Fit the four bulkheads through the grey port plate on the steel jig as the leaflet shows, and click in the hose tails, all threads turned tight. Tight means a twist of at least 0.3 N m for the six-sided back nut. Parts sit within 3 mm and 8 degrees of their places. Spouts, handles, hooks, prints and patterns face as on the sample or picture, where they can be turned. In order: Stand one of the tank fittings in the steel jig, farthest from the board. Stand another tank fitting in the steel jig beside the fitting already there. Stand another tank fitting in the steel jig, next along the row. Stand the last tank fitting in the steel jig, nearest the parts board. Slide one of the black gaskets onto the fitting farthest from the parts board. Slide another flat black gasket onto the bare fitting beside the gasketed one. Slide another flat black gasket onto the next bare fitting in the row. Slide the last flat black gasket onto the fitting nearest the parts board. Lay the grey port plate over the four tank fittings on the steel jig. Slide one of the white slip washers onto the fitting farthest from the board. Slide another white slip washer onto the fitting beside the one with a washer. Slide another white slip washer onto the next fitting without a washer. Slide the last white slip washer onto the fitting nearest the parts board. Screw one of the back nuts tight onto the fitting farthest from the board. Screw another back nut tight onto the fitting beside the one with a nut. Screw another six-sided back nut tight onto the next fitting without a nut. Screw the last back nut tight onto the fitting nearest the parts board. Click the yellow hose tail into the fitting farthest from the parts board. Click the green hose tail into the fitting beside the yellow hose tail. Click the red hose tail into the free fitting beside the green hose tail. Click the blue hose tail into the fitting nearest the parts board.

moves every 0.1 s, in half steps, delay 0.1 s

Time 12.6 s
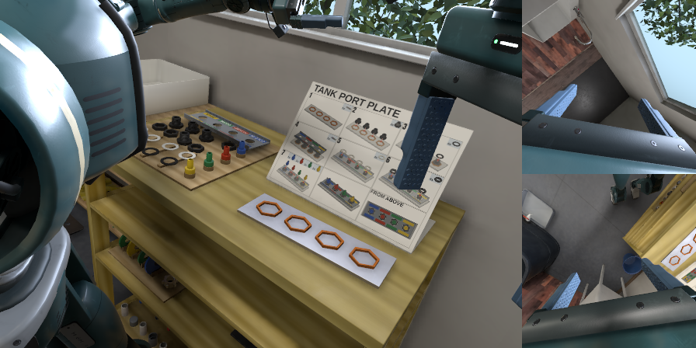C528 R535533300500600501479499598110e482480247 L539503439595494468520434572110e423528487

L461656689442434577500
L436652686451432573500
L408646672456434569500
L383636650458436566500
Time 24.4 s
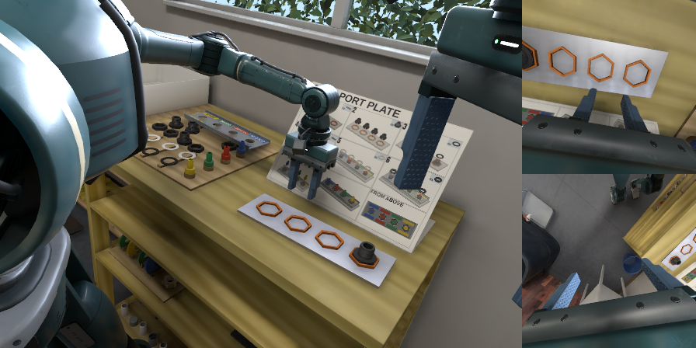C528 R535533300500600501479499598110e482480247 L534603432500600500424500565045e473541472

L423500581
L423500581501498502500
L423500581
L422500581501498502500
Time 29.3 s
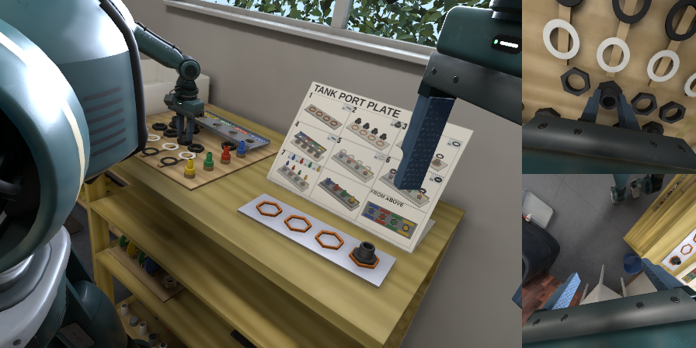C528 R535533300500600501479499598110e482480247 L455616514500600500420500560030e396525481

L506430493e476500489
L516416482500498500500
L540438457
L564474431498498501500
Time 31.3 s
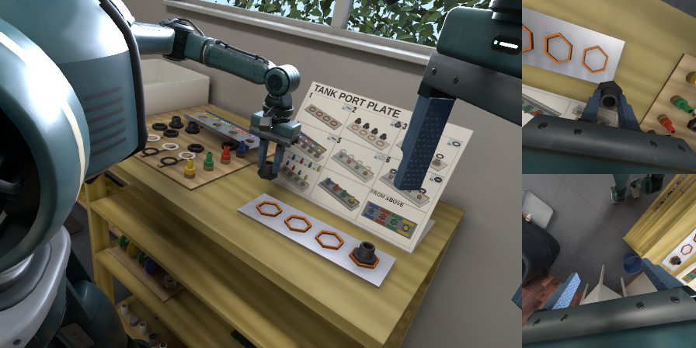C528 R535533300500600501479500598110e482480247 L518599444500600500417500555030e454538482

L578500417499498498500e593508447
L576500418e590506440
L576500418499498498500e586504433
L576502418e581504426
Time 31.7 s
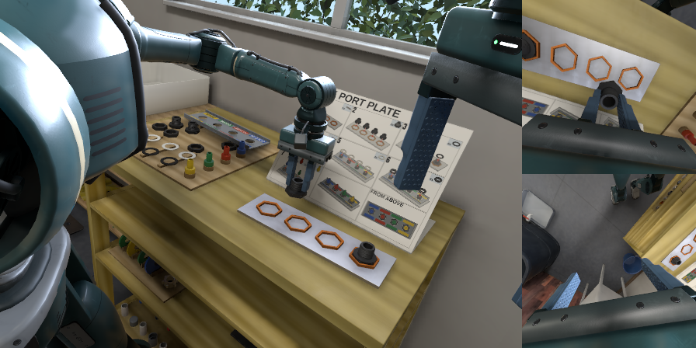C528 R535533300500600500479500598110e482480247 L535599427500600500416500554030e474540471

L575512420
L566524426500498500500
L542542451
L517550480499498498500
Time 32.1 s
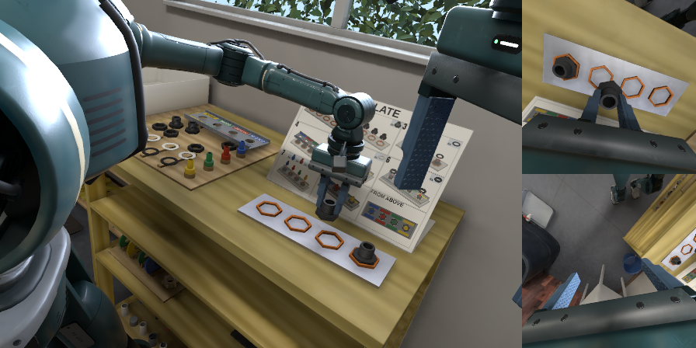C528 R535533300500600500479500598110e482480247 L550602410500600501415499552030e490542455

L504536498
hold
hold
L500500500
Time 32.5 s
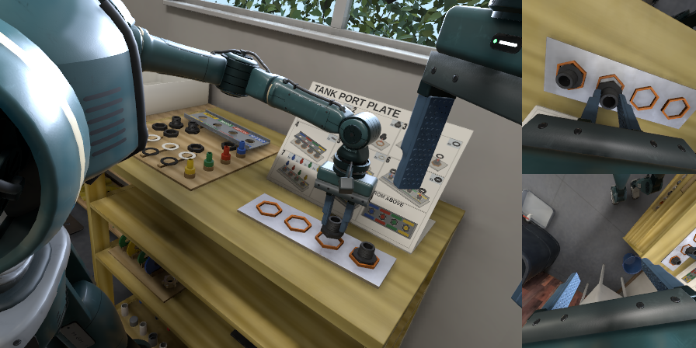C528 R535533300500600500479500598110e482480247 L552608407501600500414500552030e491546451

L500502500
L498514501
L498528501500502500500
L498530501
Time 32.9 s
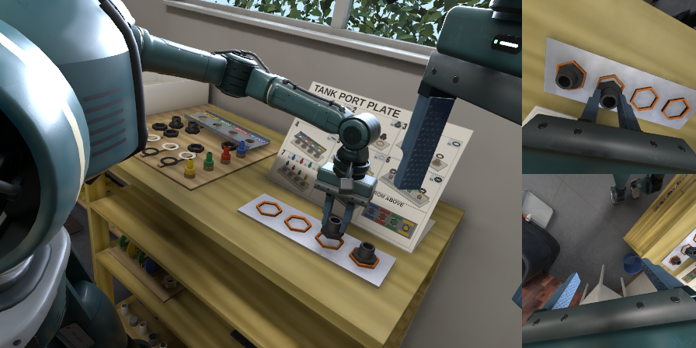C528 R535533300500600501479500598110e482480247 L552609407501600500414500552030e491546451

L500522500
L500512500
hold
hold
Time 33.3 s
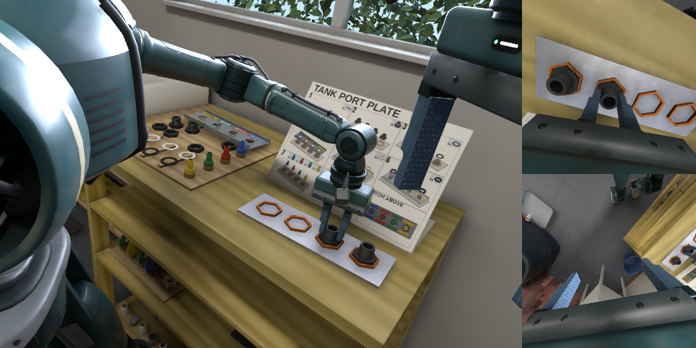C528 R535533300500600501479499598110e482480247 L552614407501600500415500552030e491549451

L500500500500500500512
L500496500
L502474499
L497450503e499468513
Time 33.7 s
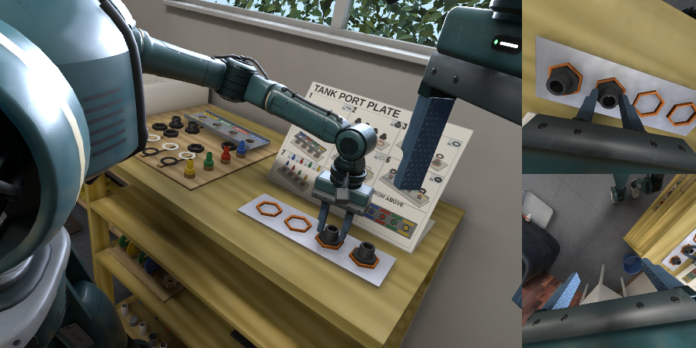C528 R535533300500600501479499598110e482480247 L552614407500600500415500552042e491549451

L481444528e484468535
L461456556500500500503e461476560
L444476578500502500500e444488572
L439490587e432490575
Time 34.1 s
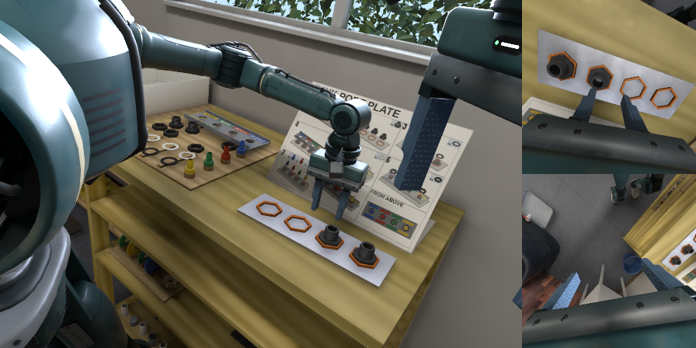C528 R535533300500600501479499598110e482480247 L547604415501600500415501553045e487543458

L436500588e424490572
L434500589501502502500
L434500589
L436500588
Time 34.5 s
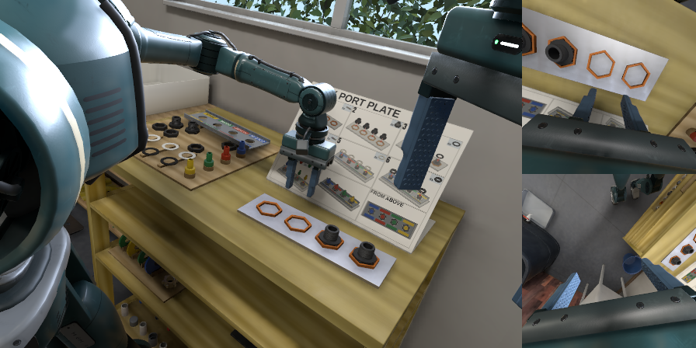C528 R535533300500600501479499598110e482480247 L533603433501600500416500554045e472541473

L436500590500502500500
L436500590
L435500591
L436500588501502502500
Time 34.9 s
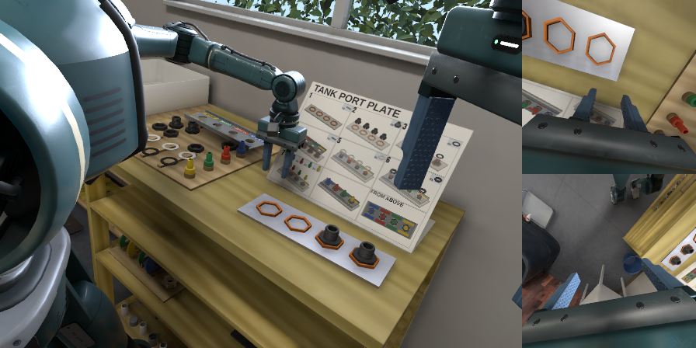C528 R535533300500600501479499598110e482480247 L520603452501600500416501555045e453539483

L434500589
L434500589
L435500591500502500500
L435500591
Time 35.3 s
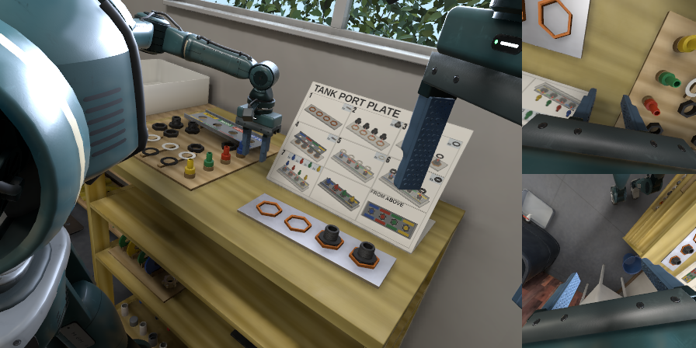C528 R535533300500600501479499598110e482480247 L506603471501600500417501556045e435536487

L436498590
L436498588501502502500
L434500589
L434500589
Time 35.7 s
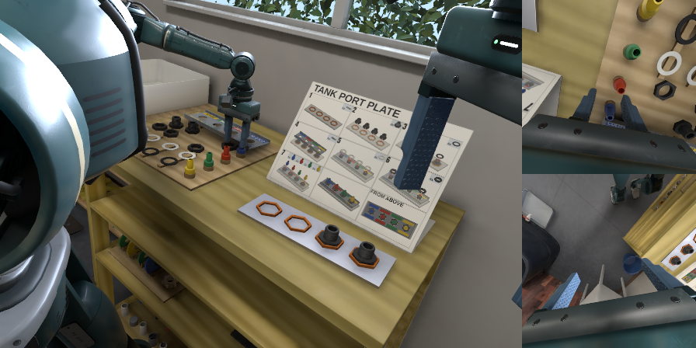C528 R535533300500600501479499598110e482480247 L493603490500600500418500557045e420532487

L434500589
L434500589502502499500
L436498588
L434498589501502502500
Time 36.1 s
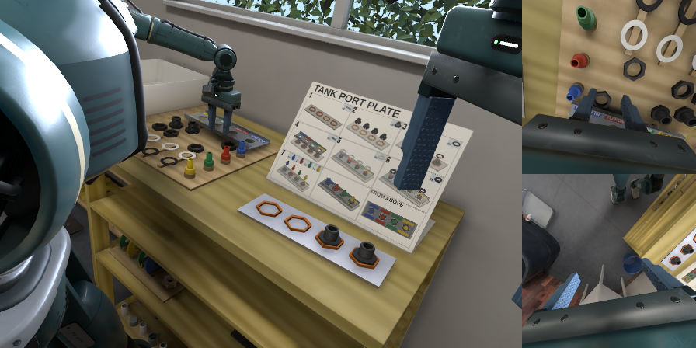C528 R535533300500600501479499598110e482480247 L479603509501600500418501558045e410529486

L436500588501502502500e484500498
L434500589e491502499
L436502588500502500500e497502499
L438504583e505502502
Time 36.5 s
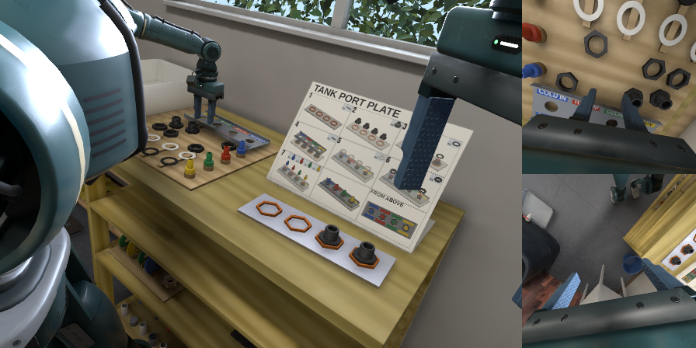C528 R535533300500600501479499598110e482480247 L466603528500600500419500558045e407528485

L451518564501502502500e512508503
L471526543
L486520519
L496506506
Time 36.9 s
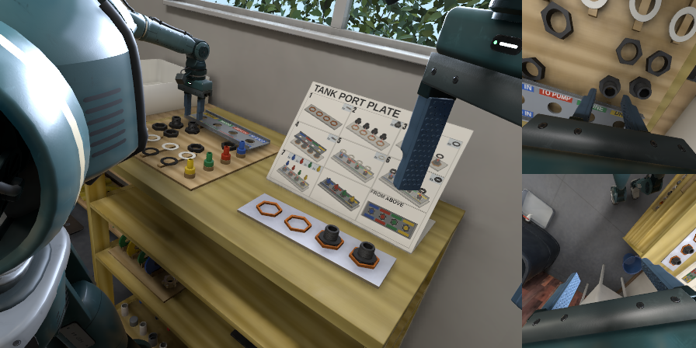C528 R535533300500600501479499598110e482480247 L457607540500600500419500559045e409530485

hold
L500500500
L500504500
L502520499
L501538497
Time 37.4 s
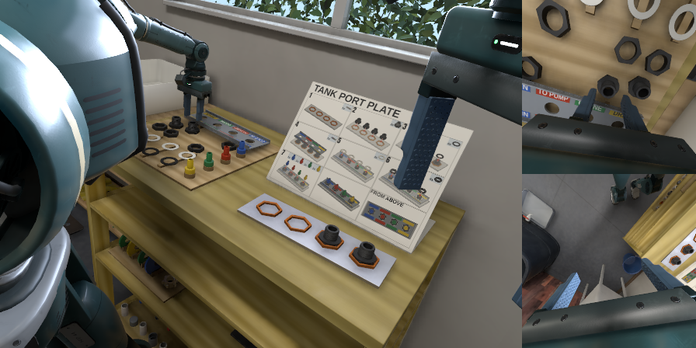C528 R535533300500600501479499598110e482480247 L457608540500600500419500559045e410530485

L501540497500502500500
L502532499
L500518500
hold
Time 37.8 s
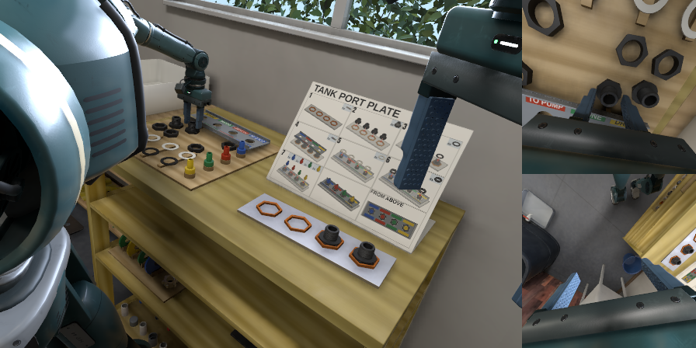C528 R535533300500600501479500598110e482480247 L457615540500600500420500560045e412531486

L500500500
L500500500500500500478
hold
hold
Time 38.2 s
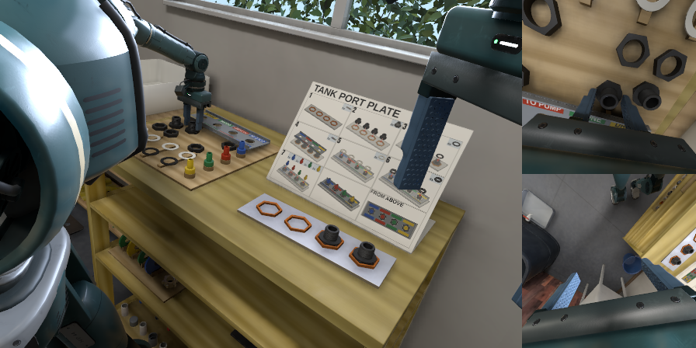C528 R535533300500600501479499598110e482480247 L457616540500600500420500560043e413531486

hold
hold
hold
L500500500500500500492
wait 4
L500480500
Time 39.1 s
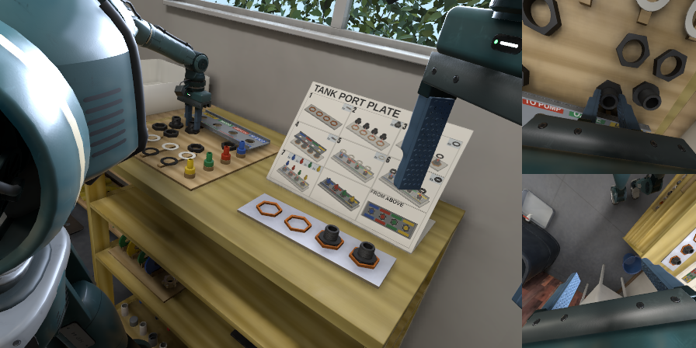C528 R535533300500600501479499598110e482480247 L457616540500600500420500560029e413531486

L502458499
L505432491
L513418479500504500500
L532438452500506500500
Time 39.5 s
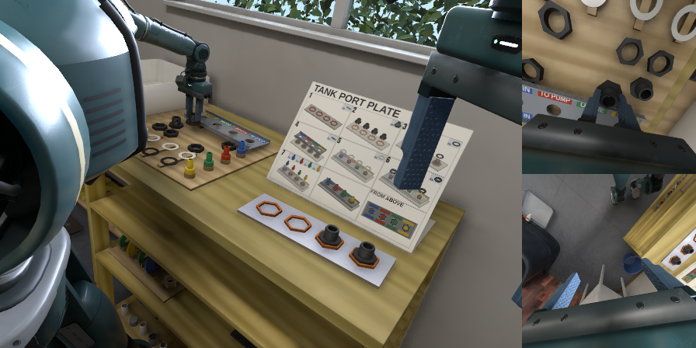C528 R535533300500600501479500598110e482480247 L458606538500600500420500560029e409530485

L552472423500506500500
L564496410500508500500
L565502407497508499500
L564502405497506499500
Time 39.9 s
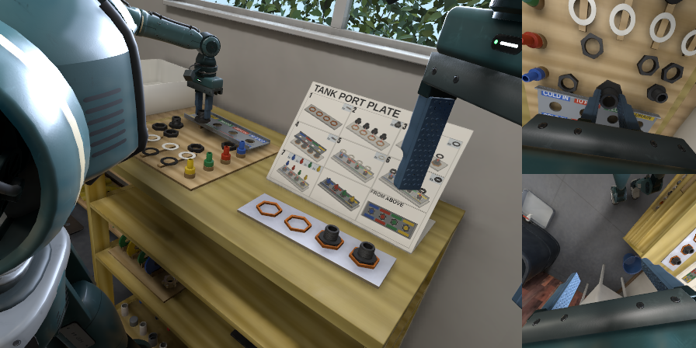C528 R535533300500600500479500598110e482480247 L468599523500600501424499564029e405527484

L564502405498506501500
L564500405500508500500
L564500405499508498500
L562500406499506498500
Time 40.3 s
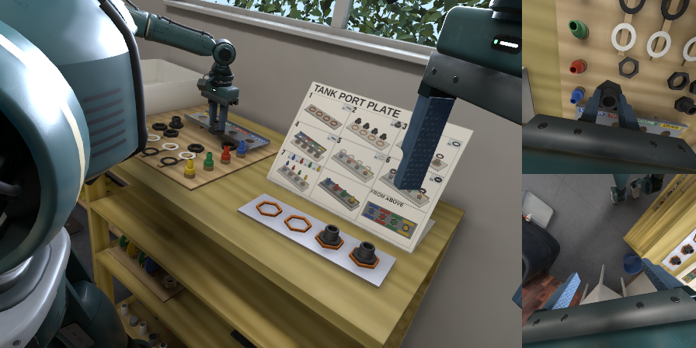C528 R535533300500600500479500598110e482480247 L481600503500600501427500568029e408528485

L562502406498506501500
L564502405498508501500
L565500407500508500500
L562500406500506500500e568514506
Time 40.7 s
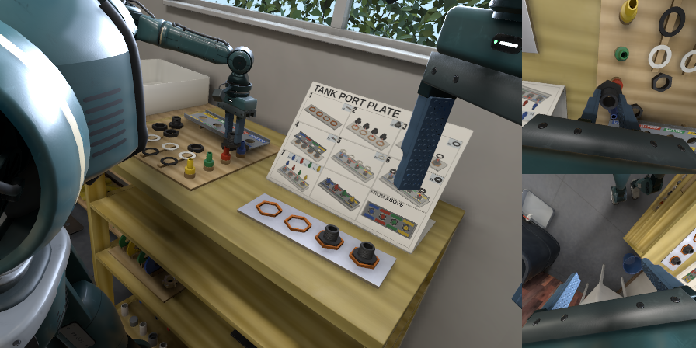C528 R535533300500600500479500598110e482480247 L494600483500600500430500572029e418532487

L564500405499506498500e572510502
L564500405497508499500e579512497
L562502406498508501500e586514492
L562502406500508500500e591514485
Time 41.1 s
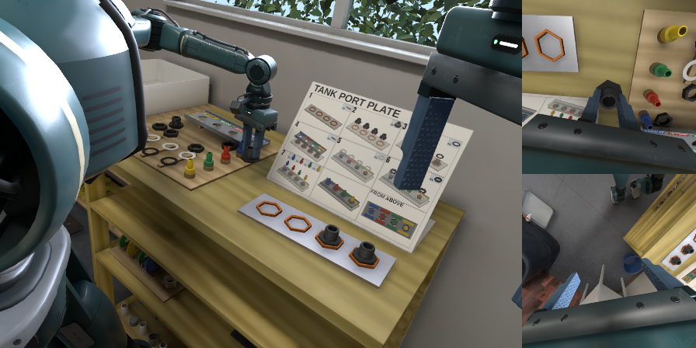C528 R535533300500600500479500598110e482480247 L507600463500600500434500575029e433535487

L564500405499506498500e591516479
L562500406499506498500
L562500406498506501500
L562500406500508500500
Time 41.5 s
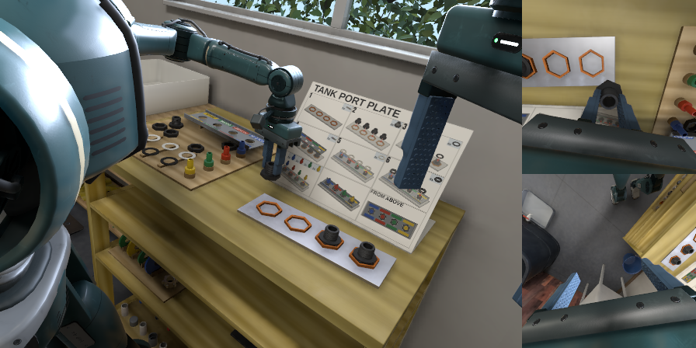C528 R535533300500600500479500598110e482480247 L520600443500600500438500578029e452538483

L562502406499508498500
L559512409499508498500
L554526418500506500500e576514444
L536542448500506500500e548516460
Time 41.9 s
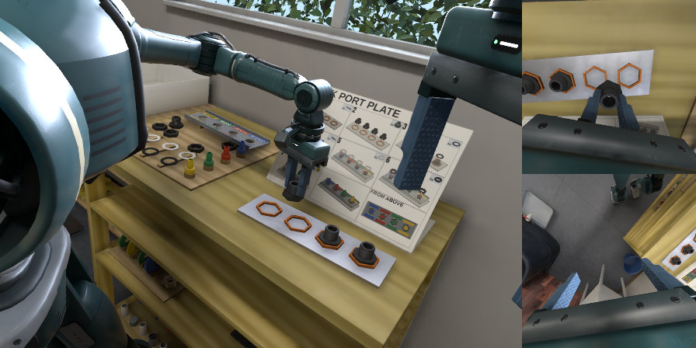C528 R535533300500600500479500598110e482480247 L532601424500600500442500582029e471542473

L517548478499506498500e518516481
L501534497e502514495
L500512500
L500502500500502500500
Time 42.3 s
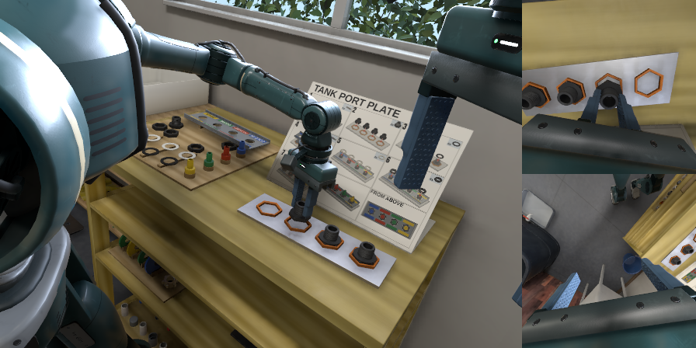C528 R535533300500600500479500598110e482480247 L536609419500600500445500583029e478545467

hold
hold
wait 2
L500512500
L500526500
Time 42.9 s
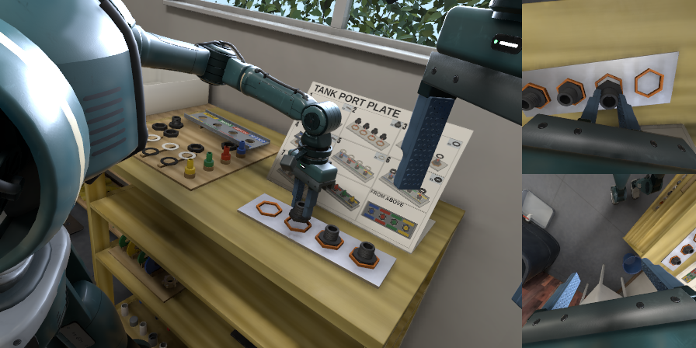C528 R535533300500600501479500598110e482480247 L536609419500600500446500584029e478545467

L498530501
L500522500
L500512500
hold
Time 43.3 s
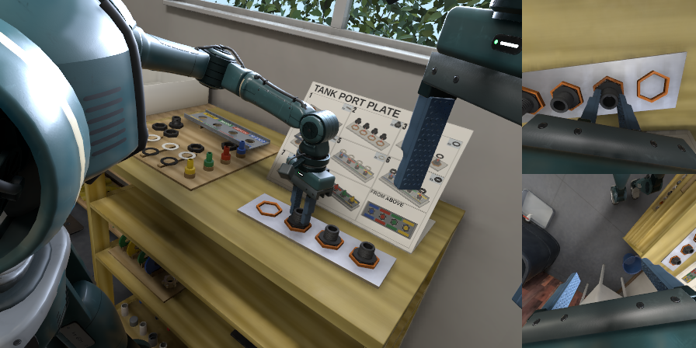C528 R535533300500600501479499598110e482480247 L536614419500600500445500584029e478547466

hold
L500500500500500500512
L500494500
L500472500
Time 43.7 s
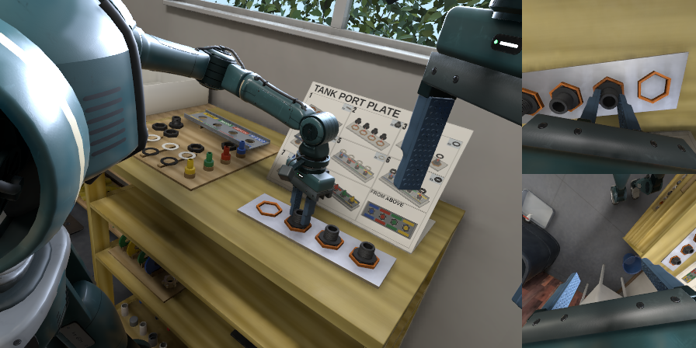C528 R535533300500600501479499598110e482480247 L536614419500600500446500584035e478548466

L498448505
L478444531500496500500
L456456560500494500503
L440476582500492500500
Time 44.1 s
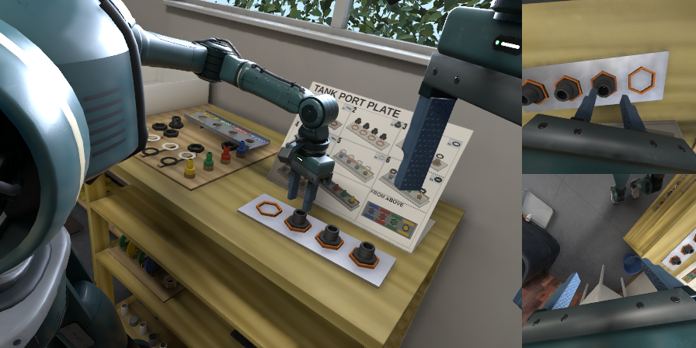C528 R535533300500600501479499598110e482480247 L533605423500600501444500583044e476544469

L432492590500494500500
L430500591500494500500e405478552
L430500591500494500500
L433498592501492502500
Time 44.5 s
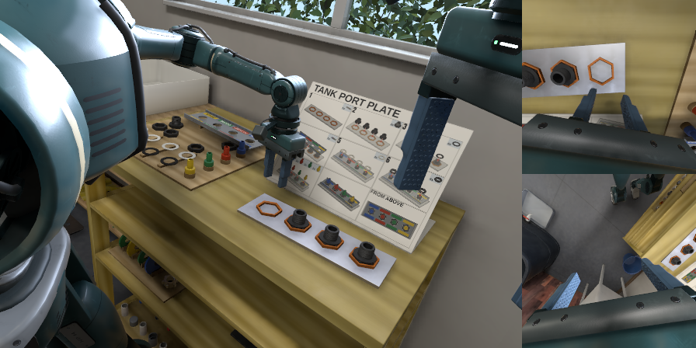C528 R535533300500600501479499598110e482480247 L519603442501600500440500580044e457540481

L431500593501492502500
L431500593500494500500
L431500593500494500500
L431500593501492502500
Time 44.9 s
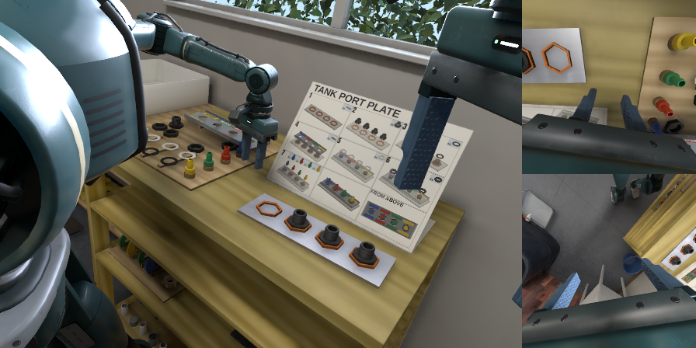C528 R535533300500600501479499598110e482480247 L505603461501600500436501577044e436537487

L431500593501492502500
L431500593500494500500
L431498593500494500500
L431498593501492502500
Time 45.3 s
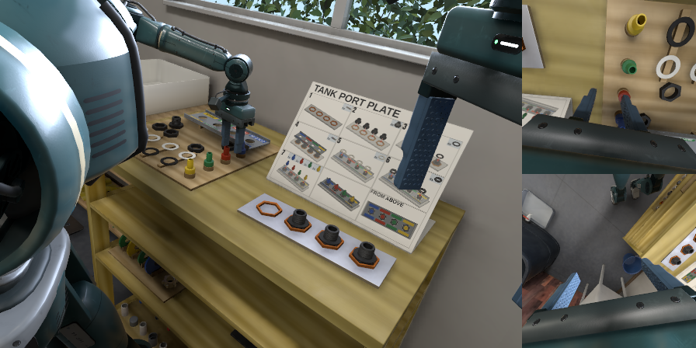C528 R535533300500600501479499598110e482480247 L490603481501600500433501574044e418532487

L431500593503492501500
L431500593502494499500
L431500593500494500500
L431498593501494502500
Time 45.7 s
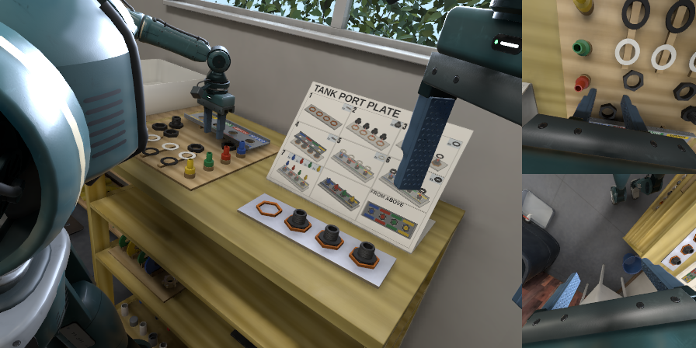C528 R535533300500600501479499598110e482480247 L476603500501600500429501570044e406528484

L430500591501492502500
L430500591500492500500e477498492
L430500591500494500500e485506496
L433498592501494502500e497504499
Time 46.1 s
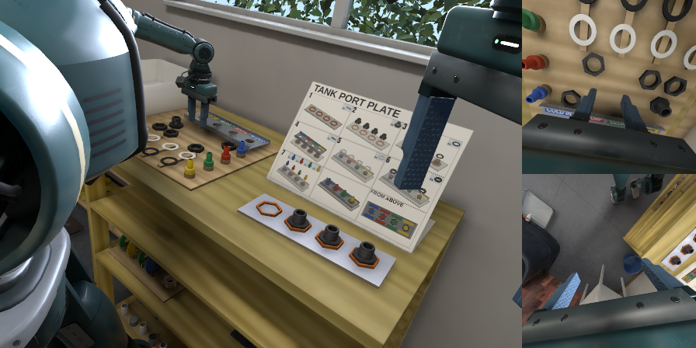C528 R535533300500600501479499598110e482480247 L462603520501600499425501566044e400526482

L430500591501494502500
L430502591501492502500
L433504587502492499500
L448516568502494499500
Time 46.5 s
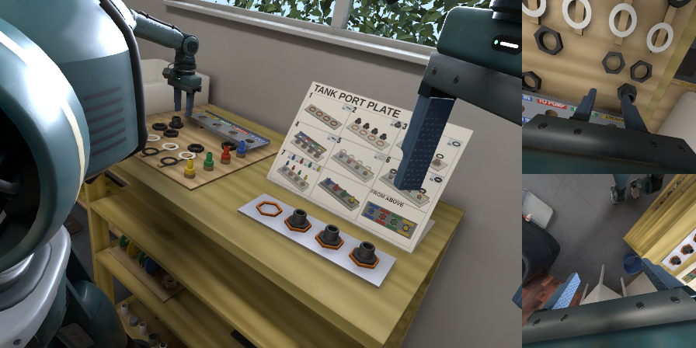C528 R535533300500600501479499598110e482480247 L447603539500600499422500562044e401527483

L467526545503494501500
L485522522
hold
L498500501500500500500
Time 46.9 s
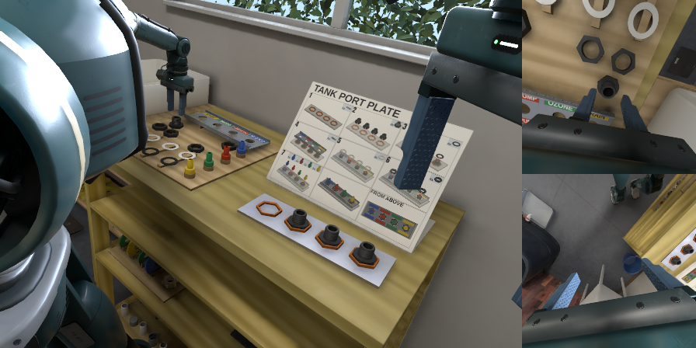C528 R535533300500600501479499598110e482480247 L441607547500600500420500560044e406529484

hold
L503500501
hold
L502504499
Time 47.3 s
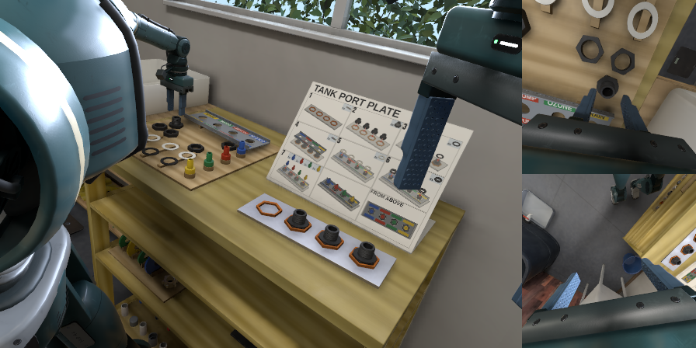C528 R535533300500600501479499598110e482480247 L441607547500600500420500560044e406529485

L502520499
L504538498
L504540498
L502532499
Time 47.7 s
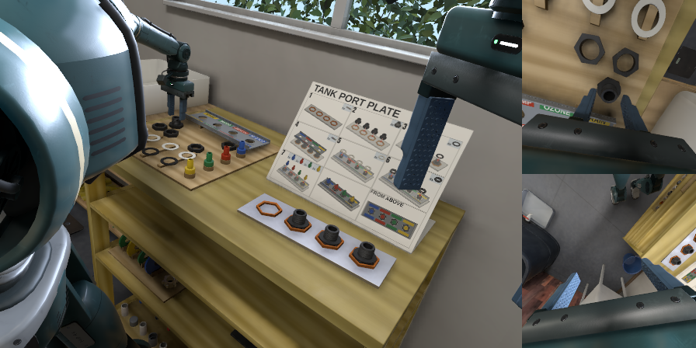C528 R535533300500600501479500598110e482480247 L442613547500600500420500560044e408530485

L500518500
hold
hold
L500500500500500500478
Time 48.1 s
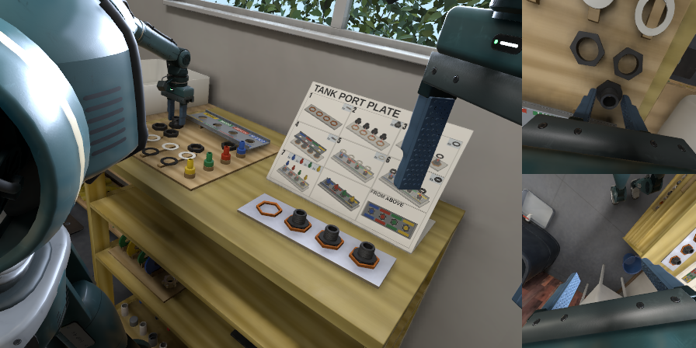C528 R535533300500600501479499598110e482480247 L442616547500600500420500560044e410531486

hold
hold
hold
hold
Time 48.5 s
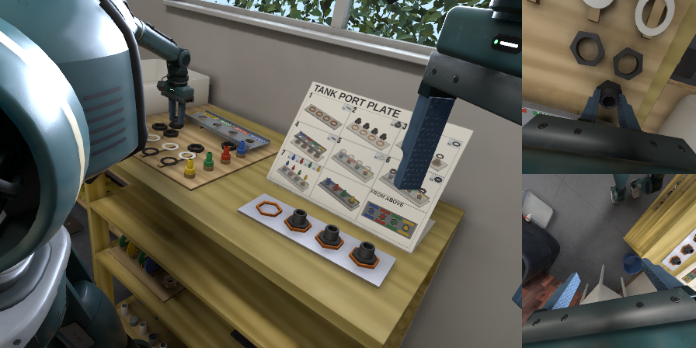C528 R535533300500600501479499598110e482480247 L442616547500600500420500560030e410531486

hold
L500500500500500500492
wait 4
L500482500
L502462499
L504434494
L511418485500504500500
